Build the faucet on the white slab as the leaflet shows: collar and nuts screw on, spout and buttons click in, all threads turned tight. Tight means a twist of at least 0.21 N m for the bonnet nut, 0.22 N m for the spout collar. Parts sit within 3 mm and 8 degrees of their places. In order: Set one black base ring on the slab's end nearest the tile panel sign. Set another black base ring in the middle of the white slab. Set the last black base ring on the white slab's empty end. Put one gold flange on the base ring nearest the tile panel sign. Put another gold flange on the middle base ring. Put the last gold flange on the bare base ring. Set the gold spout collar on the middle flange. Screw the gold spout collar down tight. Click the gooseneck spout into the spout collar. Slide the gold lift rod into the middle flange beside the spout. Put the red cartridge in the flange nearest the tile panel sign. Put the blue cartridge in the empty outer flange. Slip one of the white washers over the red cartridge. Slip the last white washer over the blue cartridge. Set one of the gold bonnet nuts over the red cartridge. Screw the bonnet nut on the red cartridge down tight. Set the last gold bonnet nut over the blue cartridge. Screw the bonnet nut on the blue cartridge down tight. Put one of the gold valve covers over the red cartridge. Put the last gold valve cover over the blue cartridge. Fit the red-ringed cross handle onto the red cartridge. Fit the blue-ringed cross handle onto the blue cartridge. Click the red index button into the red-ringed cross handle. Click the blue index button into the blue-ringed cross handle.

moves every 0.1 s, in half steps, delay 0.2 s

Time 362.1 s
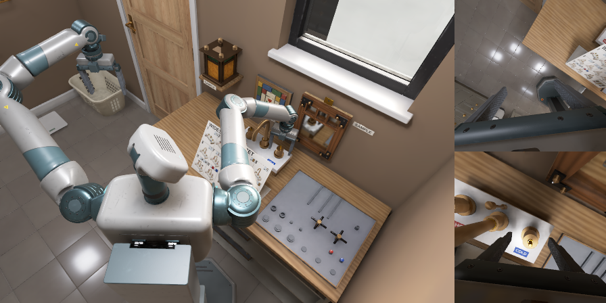C551 R578794491500600500590500457098e508691457 L377696486500600500600500499128e327642418

R526438431500476500500
R541462401500462500500
R552488375499454502500e533470500
R557508363499450502500e547480501
R557520359497448501500e551488501
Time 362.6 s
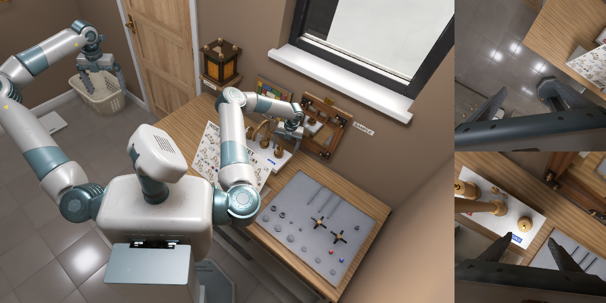C551 R582783480500600501595500470098e507682457 L377696486500600500600500499128e327642418

R558524357498446499500e558496501
R558526357498446499500
R557526356498446499500
R558526357498446499500
R558526357500446500500
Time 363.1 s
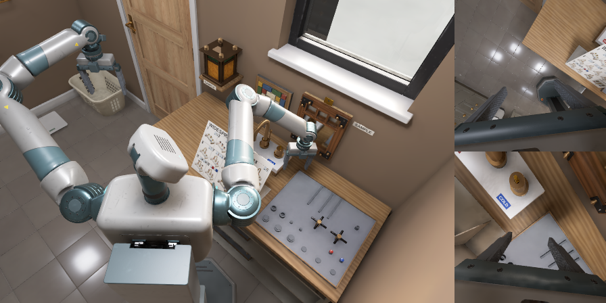C551 R593787453500600500600500505098e518678457 L377696486500600500600500499128e327642418

R558526357500446500500
R557526359500448500500e597530488
R557526359498446499500e600536483
R557526359498446499500
R557524359498446499500
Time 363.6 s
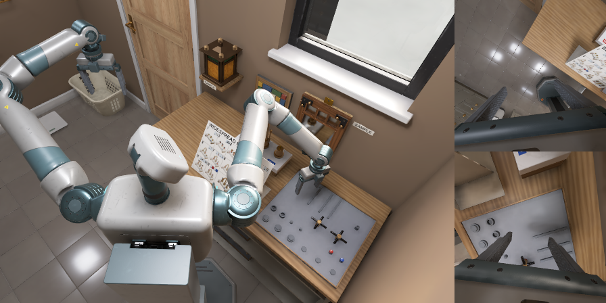C551 R604792425500600501592500540098e536682455 L377696486500600500600500499128e327643418

R556520361500448500500
R548524377500454500500
R538536406500466500500
R523542441500478500500
R510540469
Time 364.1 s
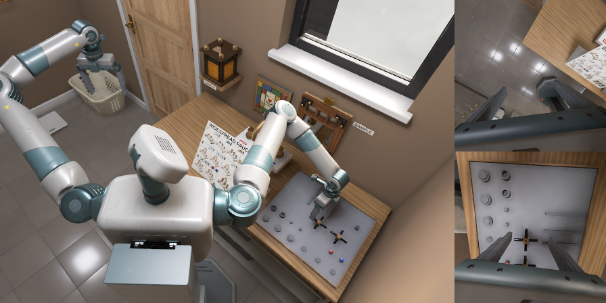C551 R615798399499600500572500569098e557691449 L378696486500600500600500499128e327643418

R503528488
hold
R499506497
hold
hold
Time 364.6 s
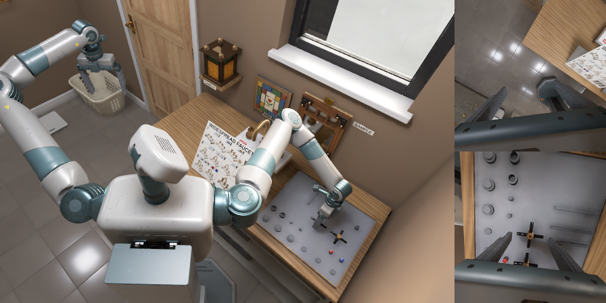C551 R617804394499600500567500574098e564699446 L378696486500600500600500499128e328643418

hold
hold
hold
R498498499
R497498501
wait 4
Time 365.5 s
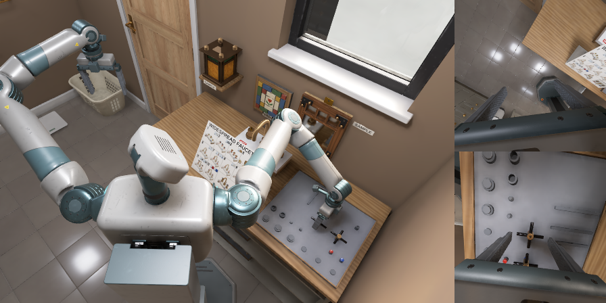C551 R617804394499600500567500574098e563699446 L378696486500600500600500499128e328643418

R498516499
R498536499
R498550499
R501550498
R499536497
hold
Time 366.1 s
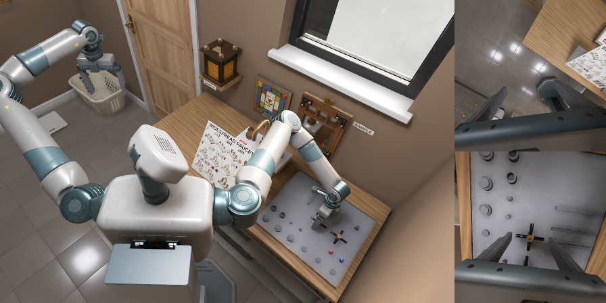C551 R617808394499600500567500574098e563702446 L378696486500600500600500499128e328643418

hold
hold
hold
hold
R499498497501500498460
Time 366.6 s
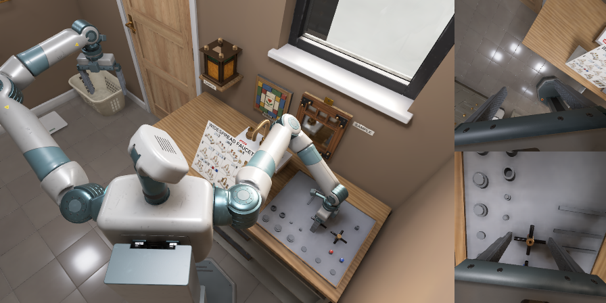C551 R617813394499600500567500574098e564705445 L378696486500600500600500499128e328643418

R499498497501500498460
R498498499500500500460
R500498500500498500490
R500484500500498500490
R500458500500500500490e496462507
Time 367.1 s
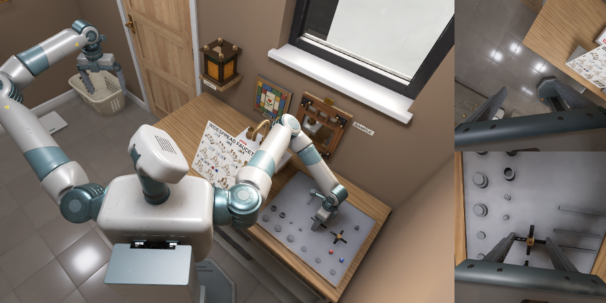C551 R617813394500600500568500574083e564706445 L378696486500600500600500499128e328643418

R492432509e481440516
R479418529500500500500
R464414558
R449420581
R439422598
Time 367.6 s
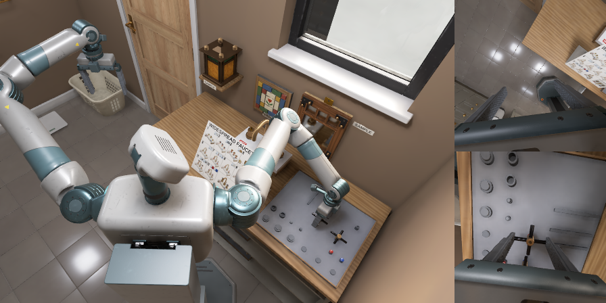C551 R615802398500600500567500574083e559696448 L378696486500600500600500499128e328643418

R434420605
R433418607
R434416605
R435416604
R435414604
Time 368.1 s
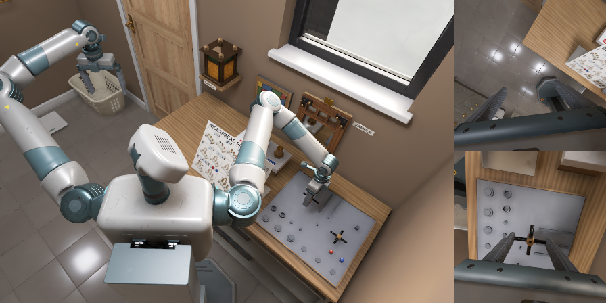C551 R604788416500600500567500574083e542684454 L377696486500600500600500499128e328643418

R437414605e386434497
R436414606e392440492
R437416605e397446488
R437416605e401454485
R435416604e407460482
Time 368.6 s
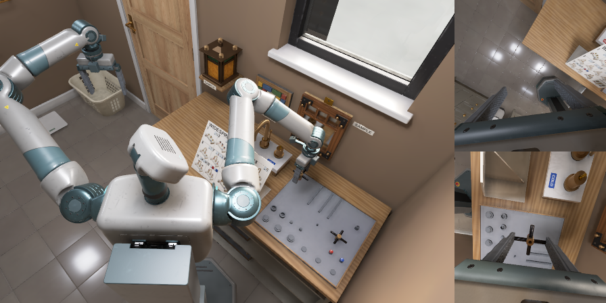C551 R591772438500600500567500574083e519670455 L377696486500600500600500499128e328643418

R437414605
R437414605
R437414605
R437414605
R437416605
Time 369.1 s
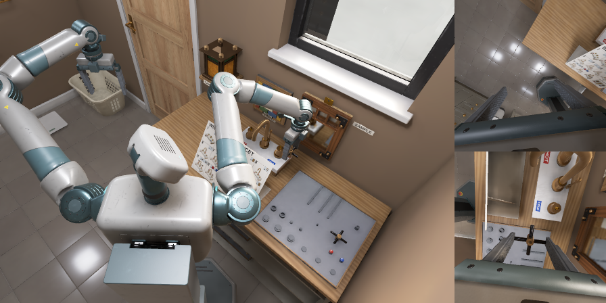C551 R578754461500600500567500574083e497661451 L377696486500600500600500499128e328643418

R436416606
R436418606e469482485
R435426608e478490491
R432440613e487494494
R429456618
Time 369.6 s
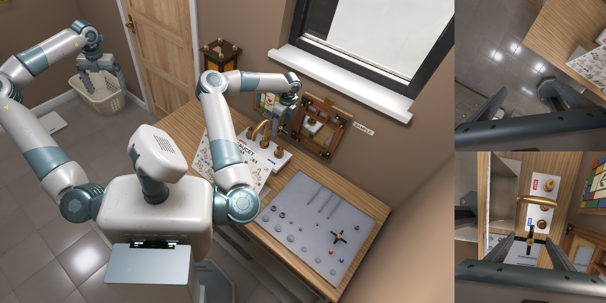C551 R566739480500600499567500574083e489658448 L377696486500600500600500499128e327643418

R426474623
R426490623
R426506623
R429528618
R435558608
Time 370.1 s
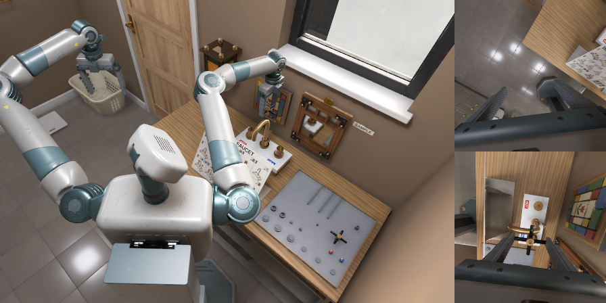C551 R551732507501600499567500574083e488660449 L377696486500600500600500499128e327643418

R448588588
R463616564
R478634538
R491644518
R500642504e517582515
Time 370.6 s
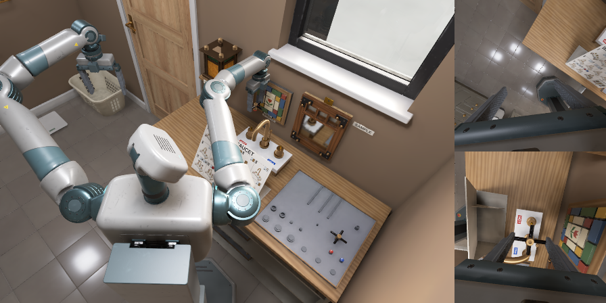C551 R541746524501600499567500574083e492671453 L377696486500600500600500499128e327643418

R501636498e517574511
R502614497e518566509
R503584495
R502552497
R502524497
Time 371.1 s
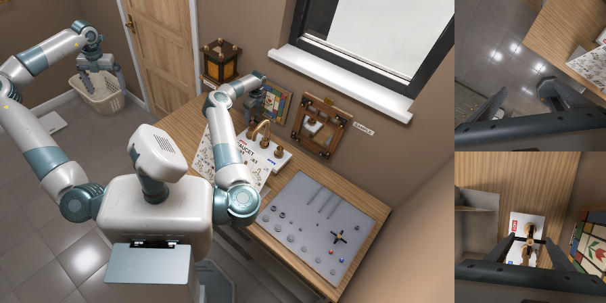C551 R540773525500600499567500574083e494685455 L377696486500600500600500499128e327643418

hold
hold
hold
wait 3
R505496496
hold
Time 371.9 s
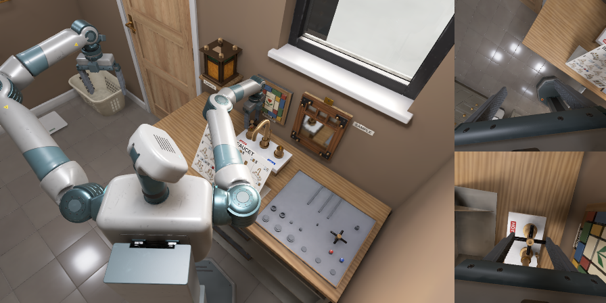C551 R540778525500600500567500574083e495689455 L377696486500600500600500499128e327642418

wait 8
R500500496
R498504496
R498506496
R499506497
R502506497
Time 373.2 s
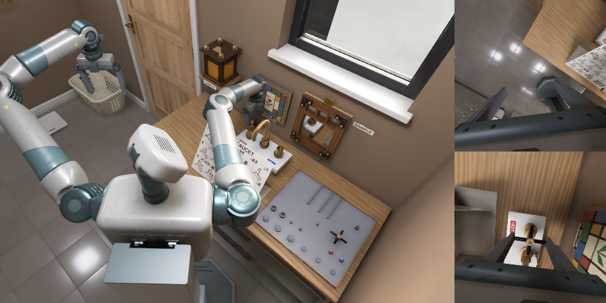C551 R540778525500600500567500574083e495690455 L377696486500600500600500499128e327642418

R502508497
hold
hold
hold
hold
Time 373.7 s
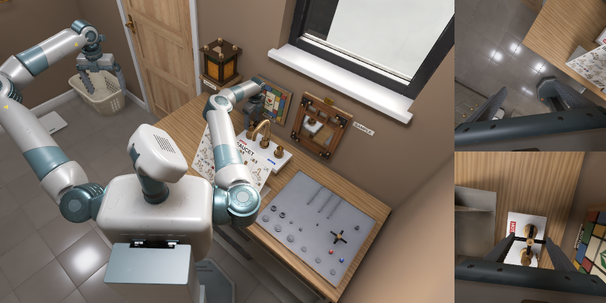C551 R540780525500600500567500574083e495691455 L377696486500600500600500499128e327642418

R502510497
R502522497
R502524497
hold
hold
hold
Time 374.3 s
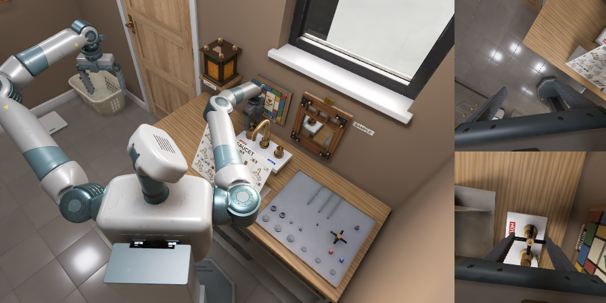C551 R540783525500600500567500574083e495693456 L377696486500600500600500499128e327642418

R502502497500500500515
hold
hold
hold
R502480497
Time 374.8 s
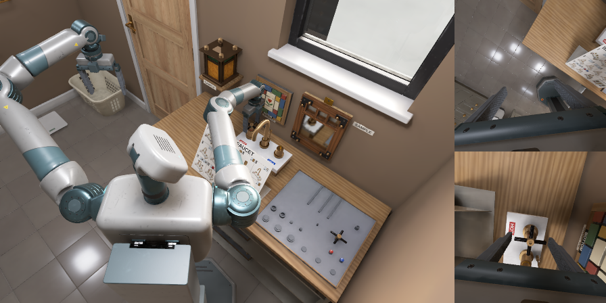C551 R540784525500600500567500574098e495693456 L377696486500600500600500499128e327642418

R502454497
R505418496
R510386492500502500500
R524370477500506500500
R542368455500514500500
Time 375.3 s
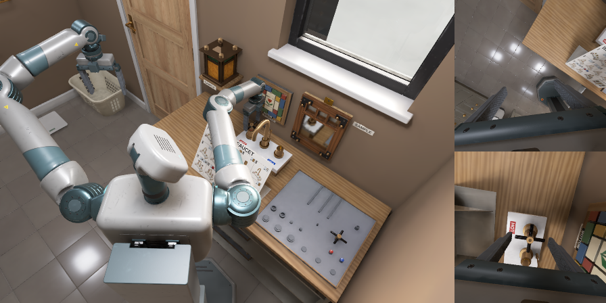C551 R540778525500600500567500574098e495690455 L377696486500600500600500499128e327642418

R558374437500520500500
R567380426500524500500e500420488
R571388420499526502500
R574396412499528502500
R577420399499532502500
